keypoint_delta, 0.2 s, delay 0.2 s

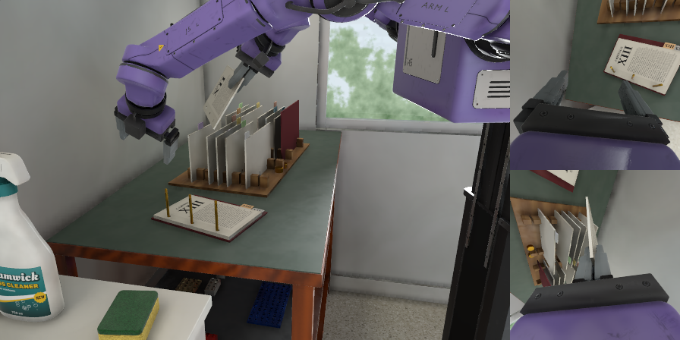R -48 136 1008, -58 72 38, -81 -54 -22, 8. L -223 228 809, -21 76 62, 87 44 -24, 94. Base. Camera 436, 0 34 94, 100 1 0

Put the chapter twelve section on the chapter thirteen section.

R537573493424453423449452421 L500500500
